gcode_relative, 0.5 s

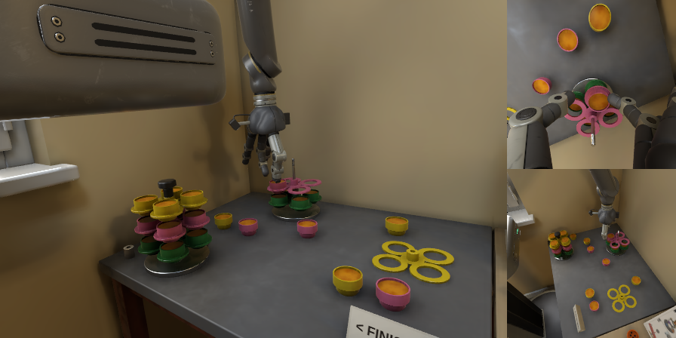R 595 184 138, 1 0 -100, 55 84 1, 56, tips 0 -40 175, 30 125 156, 0 39 178, -30 122 160. Camera -59 -277 324, 76 61 -22, 61 -79 -8

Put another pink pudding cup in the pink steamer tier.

G91 G1 X-91.2 Y0.5 Z-38.5 A2.3 B3.8 C-13.4 S56.2
